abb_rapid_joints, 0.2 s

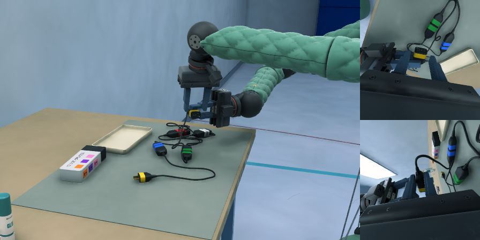R joints 66 -16 -93 71 -28 -40 7, 723 608 118, 65 76 0, 1 0 -100, 19. L joints 55 80 -53 98 -86 82 139, 710 635 143, 14 -21 -97, 83 55 0, 44. Torso joints 681. Camera 370 1745 458, 31 -90 -29, -94 -34 2
T_ROB_R: MoveAbsJ [66.4,-16.5,-93.3,71.0,-28.5,-39.9,6.5], vmax, fine, tool0;
T_ROB_R: g_MoveTo 19.0;
T_ROB_L: MoveAbsJ [55.0,80.4,-52.8,98.3,-86.1,81.7,139.0], vmax, fine, tool0;
T_ROB_L: g_MoveTo 44.3;
Set_torso [681.4];

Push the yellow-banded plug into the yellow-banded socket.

T_ROB_R: MoveAbsJ [66.5,-16.4,-93.2,71.0,-28.5,-39.3,6.6], vmax, fine, tool0;
T_ROB_R: g_MoveTo 0.0;
T_ROB_L: MoveAbsJ [55.9,80.7,-52.1,96.4,-86.3,84.0,132.8], vmax, fine, tool0;
T_ROB_L: g_MoveTo 41.3;
